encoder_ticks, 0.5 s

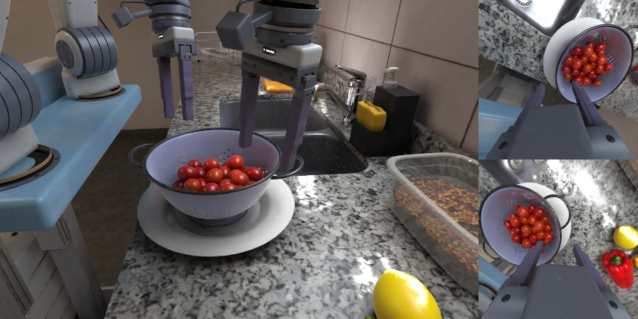R joints 8 16 108 4 62 -50, 640 -221 327, -10 7 -99, 65 -75 -11, 62. L joints -37 1 131 19 40 61, 506 -47 322, 0 -26 -97, 61 -77 20, 56. Torso joints 729. Camera 582 -571 506, 6 88 -48, 100 -7 -2
2136,2233,3279,2088,2749,1476,62,1628,2061,3538,2259,2505,2744,56,729

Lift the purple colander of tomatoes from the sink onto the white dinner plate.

2139,2208,3214,2085,2840,1478,80,1648,2005,3495,2231,2609,2766,80,728
